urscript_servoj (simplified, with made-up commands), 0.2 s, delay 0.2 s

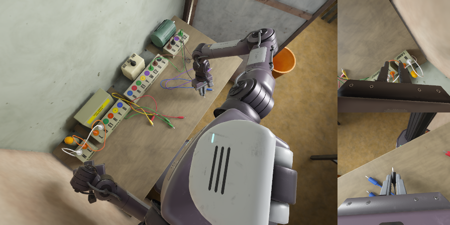R joints 22 71 -68 85 -66 -2 119, 211 -414 866, -38 17 -91, 38 92 1, 11. L joints -17 1 2 129 9 -100 -54, 387 248 1050, 21 0 -98, 68 71 15, 24. Torso joints 928. Base. Camera 173 60 1939, 11 -23 -97, -80 -59 5
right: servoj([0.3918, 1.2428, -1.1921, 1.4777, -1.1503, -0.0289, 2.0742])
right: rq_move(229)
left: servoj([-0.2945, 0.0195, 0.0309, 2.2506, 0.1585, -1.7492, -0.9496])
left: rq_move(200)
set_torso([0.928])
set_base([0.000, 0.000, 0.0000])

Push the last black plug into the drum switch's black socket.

right: servoj([0.3187, 1.5557, -1.1402, 1.8556, -0.7853, -0.0850, 2.0744])
right: rq_move(255)
left: servoj([-0.2930, 0.0198, 0.0307, 2.2493, 0.1585, -1.7498, -0.9493])
set_base([0.000, 0.000, 0.0001])
